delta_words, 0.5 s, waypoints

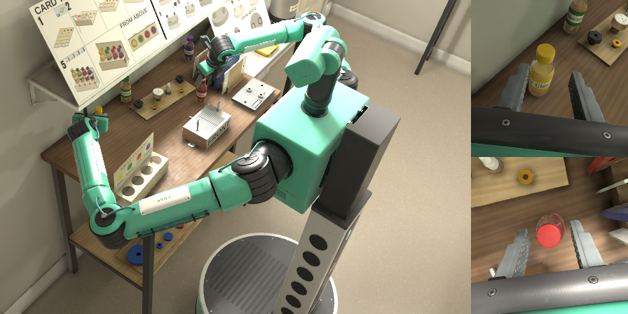R 52 1347 1650, -25 94 24, 68 -1 73, 46. L -307 1326 1374, 3 48 87, 100 0 -3, 46. Base. Camera 1459, 10 73 68, 99 -13 0

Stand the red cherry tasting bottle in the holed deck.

R right 1 up 2 near 1 tipaway 0 close 46 L right 1 cw 1 B500501500
